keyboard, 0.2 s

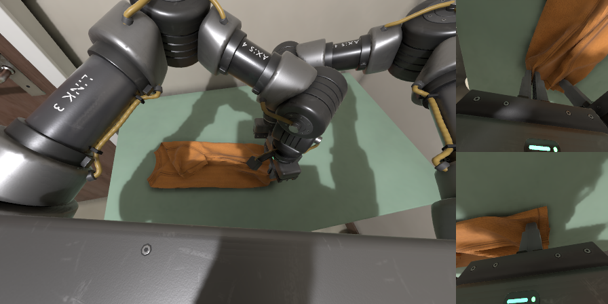R 137 512 309, 0 95 -31, 100 0 0, 0. L 133 471 209, 0 100 0, -20 0 98, 5. Base. Camera 529, 0 86 51, 100 0 0

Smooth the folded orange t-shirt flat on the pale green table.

R> f2 L> z2
